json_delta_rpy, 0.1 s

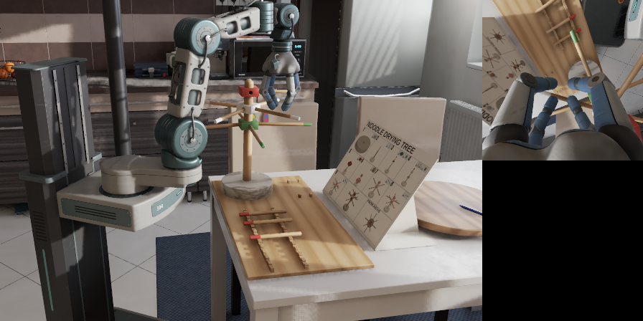R 402 319 1101, 1 0 -100, -77 64 0, 33, tips 0 -26 157, 26 0 157, 0 26 157, -26 0 157. Base. Camera 817 -1086 1439, -34 88 -34, 93 36 1

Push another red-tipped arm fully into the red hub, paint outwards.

{"arm": {"position": {"x": 9.3, "y": -20.2, "z": -19.0}, "rotation": {"roll": 0.2, "pitch": 0.2, "yaw": -4.6}}}
